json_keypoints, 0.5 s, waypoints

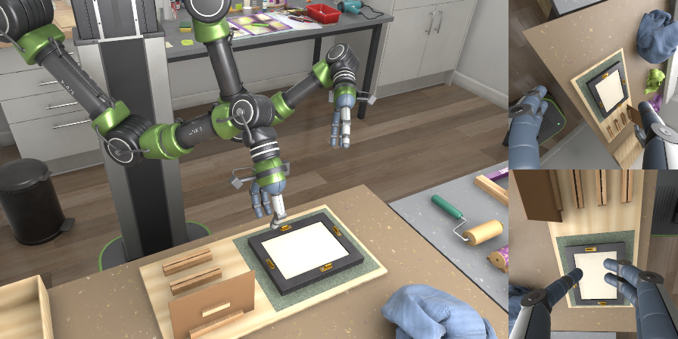R 535 214 172, 7 1 -100, -99 -9 -7, 29, tips 0 -24 145, 12 23 147, -12 23 147. L 365 490 204, 48 -22 -85, 77 -36 53, 126, tips 0 75 145, 12 -74 147, -12 -74 147. Base. Camera 1157 -65 809, -75 29 -60, 35 94 1
{"right": {"points": [527.1, 212.4, 291.3, 559.5, 216.0, 173.2, 510.4, 211.3, 169.9], "thumb": [0.0, -23.6, 145.4], "index": [11.5, 23.1, 146.8], "middle": [-11.5, 22.8, 146.5]}, "left": {"points": [307.6, 517.0, 306.0, 421.3, 464.3, 242.6, 308.8, 516.6, 165.5], "thumb": [0.0, 75.2, 145.4], "index": [11.5, -74.1, 146.5], "middle": [-11.5, -74.1, 146.5]}, "base": [0.0, 0.0, 0.000]}

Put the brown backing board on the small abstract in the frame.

{"right": {"points": [644.0, 81.5, 288.4, 663.5, 83.4, 167.5, 614.2, 78.6, 169.6], "thumb": [0.0, -23.5, 145.5], "index": [11.5, 23.5, 146.6], "middle": [-11.5, 22.7, 146.4]}, "left": {"points": [307.6, 517.1, 305.9, 421.4, 464.4, 242.5, 308.8, 516.7, 165.4]}, "base": [0.0, 0.1, 0.000]}
